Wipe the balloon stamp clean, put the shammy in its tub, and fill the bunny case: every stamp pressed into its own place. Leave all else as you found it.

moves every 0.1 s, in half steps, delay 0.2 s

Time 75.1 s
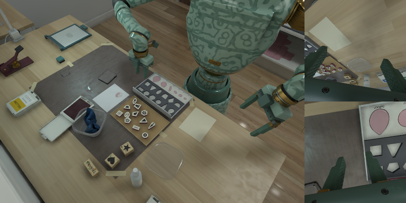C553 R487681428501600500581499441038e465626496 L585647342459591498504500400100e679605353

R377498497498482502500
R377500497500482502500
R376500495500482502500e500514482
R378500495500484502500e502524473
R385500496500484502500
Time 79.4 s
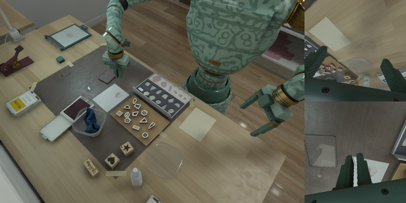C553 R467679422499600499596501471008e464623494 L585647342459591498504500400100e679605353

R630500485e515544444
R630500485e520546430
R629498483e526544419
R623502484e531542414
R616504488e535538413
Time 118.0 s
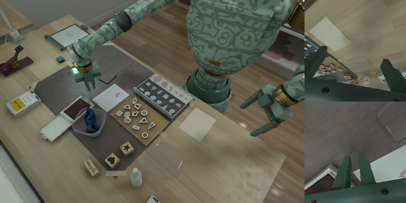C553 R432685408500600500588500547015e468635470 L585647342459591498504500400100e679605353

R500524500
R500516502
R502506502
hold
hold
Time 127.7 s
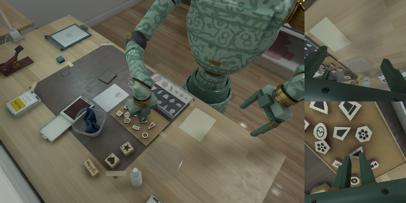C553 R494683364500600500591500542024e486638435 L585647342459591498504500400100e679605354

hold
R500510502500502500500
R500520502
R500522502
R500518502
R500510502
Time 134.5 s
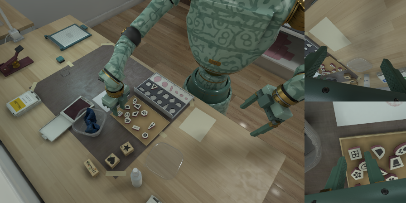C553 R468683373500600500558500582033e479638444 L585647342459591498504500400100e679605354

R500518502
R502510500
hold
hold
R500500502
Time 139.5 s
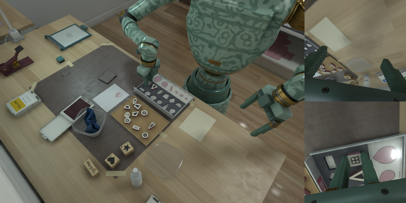C553 R499688420500600500566500575022e473641486 L585647342459591498504500400100e679605354

hold
hold
hold
R500498502
R500496502
R500482500
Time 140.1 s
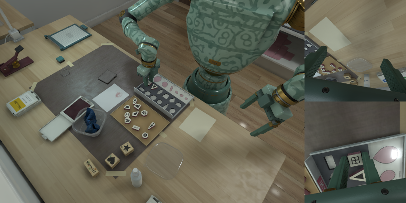C553 R499688420500600500566500575026e473641486 L585647342459591498504500400100e679605354

R501464494
R497464458500498500500
R492474412502494500500
R488484382502492500500e517518384
R487492370500490500500e530518381
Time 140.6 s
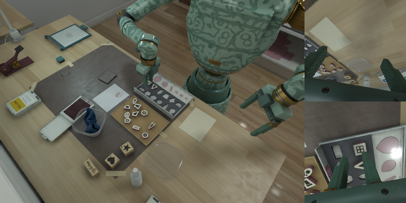C553 R499682413500600500565500576026e471639481 L585647342459591498504500400100e679605354

R487496372498490500500e539512385
R488498376498492502500e545506392
R491506408498494502500
R494514444
R497514476496498501500
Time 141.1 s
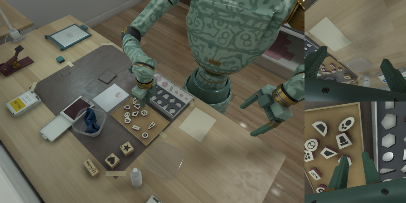C553 R496681380500600501559499581026e479641450 L585647342459591498504500400100e679605353

hold
R500502500
hold
R500500502500500500509
R500508502
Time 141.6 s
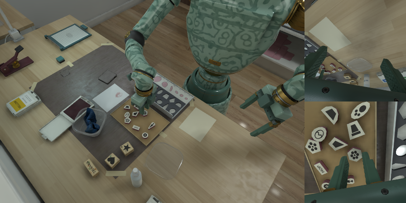C553 R495683375500600500558500582026e483643444 L585647342459591498504500400100e679605353

R500518500
R500524498
R500520500
R500512502
hold
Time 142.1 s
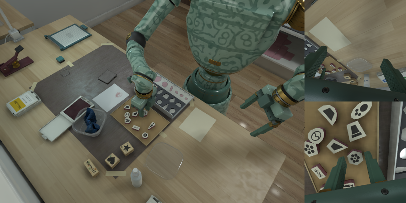C553 R495687375500600500558500582035e484644444 L585647342459591498504500400100e679605353

hold
R500500500500500500483
hold
hold
hold
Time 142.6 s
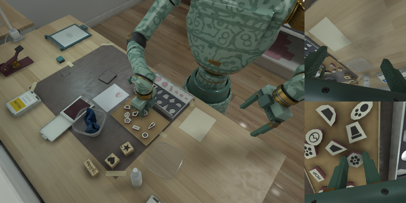C553 R495688375500600500558500582026e485645445 L585647342459591498504500400100e679605353

R502498500
R502486500500500500490
R500472502500502500500
R504462511500514500500
R509460523500530500500
R514472536500546500500e476488521
R519490543500558498500e480494531
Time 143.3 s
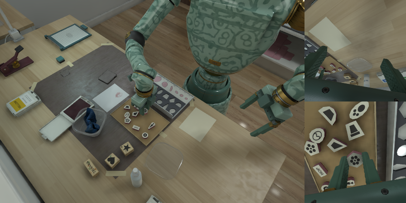C553 R496683375500600500561500579026e483642445 L585647342459591498504500400100e679605353

R520500545502564498500e480494533
R520500547502564498500e478492533
R522500546500564498500e478492533
R520500547500564498500e480490531
R520502547502564498500e482490530
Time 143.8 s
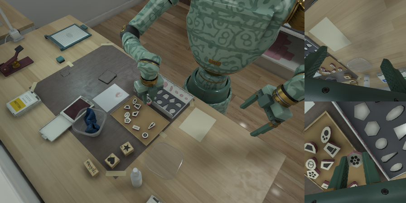C553 R500679386500600500593500538026e476640452 L585647342459591498504500400100e679605354

R520504545502564498500e485492528
R513514532500546500500
R508524517500524500500
R503520505
R500508502500502500500
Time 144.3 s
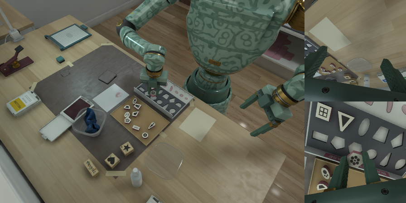C553 R505681398500600500599500483026e472639460 L585647342459591498504500400100e679605353

hold
R500498500
hold
R500508500
R500518500
R500522500
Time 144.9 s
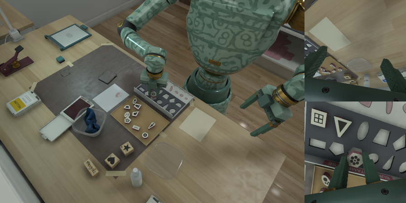C553 R505684398500600500598500479026e473640462 L585647342459591498504500400100e679605353

R500520500
R500516500
R500518502
R500518502
hold
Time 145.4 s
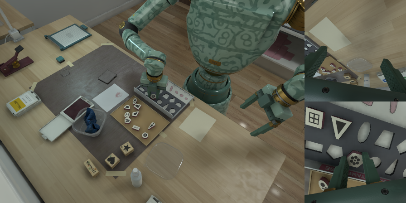C553 R505688398500600500598500479026e475642463 L585647342459591498504500400100e679605354

R500510502
R500502502
R500500502
R500498502
hold
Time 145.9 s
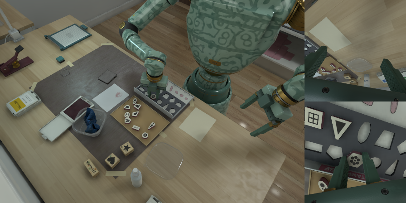C553 R505688398499600499598500479026e475642463 L585647342459591498504500400100e679605353

hold
R500498500500500500510
R500498500500500500504
hold
hold
R502496502
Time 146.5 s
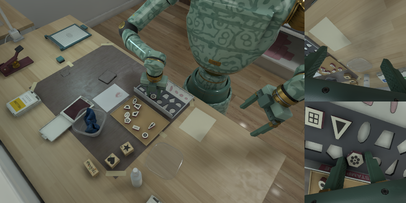C553 R505688398500600500598500479030e474642463 L585647342459591498504500400100e679605353

R502480502
R500462500
R498444490e485472477
R495430475502498500500e486462460
R488446435502494500500e501472434
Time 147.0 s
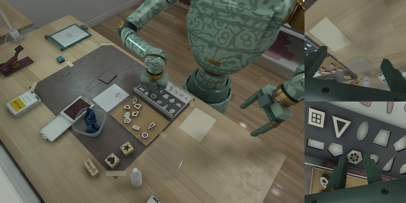C553 R506684398500600500598500479030e473639461 L585647342459591498504500400100e679605353

R482478395500492500500e527490415
R478496374500490500500e547502404
R477498370498488500500e559498402
R477498370498488500500e567490400
R477498372498490500500
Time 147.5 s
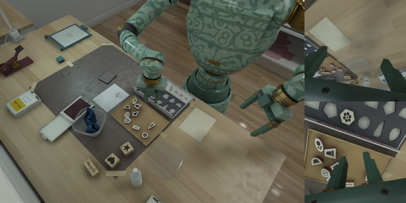C553 R502673377500600501599500485030e477634443 L585647342459591498504500400100e679605353

R482514395498492502500
R487530427496494503500
R492540461496496503500
R497542486
R500530498
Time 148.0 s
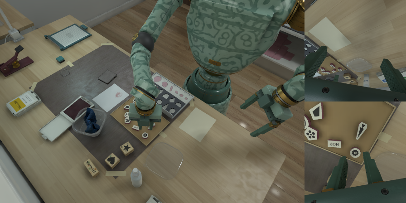C553 R497677348501600502600499493030e494628419 L585647342459591498504500400100e679605353

hold
hold
hold
hold
R498512502500508500503
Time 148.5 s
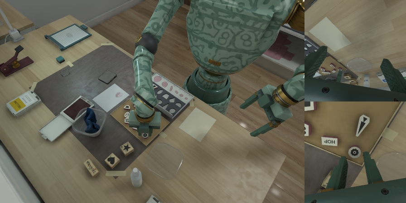C553 R497683346500600500600500494030e497629418 L585647342459591498504500400100e679605353

R501522504500516500500
R501522504498512500500
R500518502498506500500
R500510502
hold
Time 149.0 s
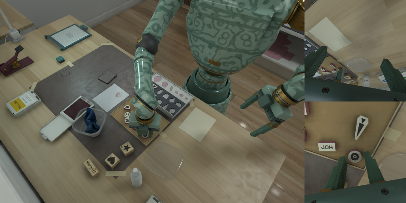C553 R497687347500600500599500486033e497631419 L585647342459591498504500400100e679605353

hold
R500500500500500500483
hold
hold
hold
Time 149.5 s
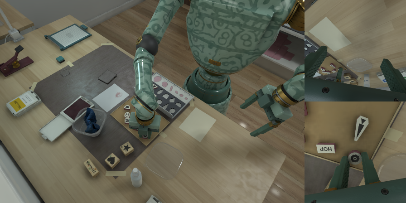C553 R497688347500600500599500485023e498631419 L585647342459591498504500400100e679605353

R500496502
R500482502500500500490
R501466506
R510454529
R520456557
R533474589
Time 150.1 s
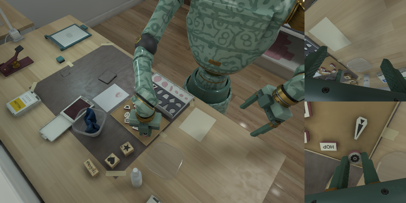C553 R497683348500600500599500485023e496631419 L585647342459591498504500400100e679605353

R541492610
R544502622
R544504622
R543508616
R537512600504500497500e473510565
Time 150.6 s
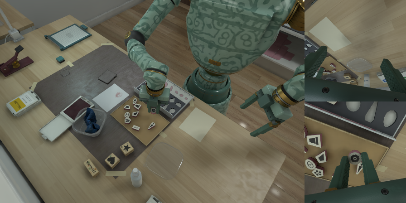C553 R506678374499600498599501485023e484639438 L585647342459591498504500400100e679605353

R523524563e495518544
R509532525e511520522
R501524504
hold
hold
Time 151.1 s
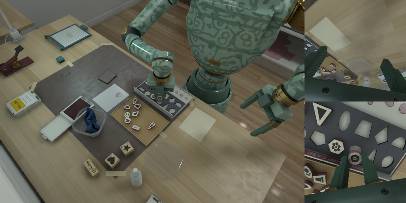C553 R512683391500600500599500486023e478643453 L585647342459591498504500400100e679605354

R502498502
hold
R500500502500502500500
R500504502500510500500
R500510502500518500500
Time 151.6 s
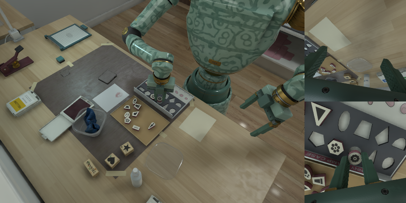C553 R512683391500600500599500485023e479643453 L585647342459591498504500400100e679605354

R500514502500518500500
R500516502500516500500
R500516500
R500516500
R500518500
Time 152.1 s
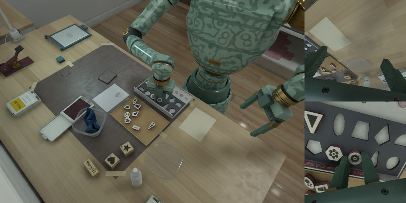C553 R512687391500600500596500472023e480644454 L585647342459591498504500400100e679605354

R500518500
R500520502
R500518502
R500508502
R500500502
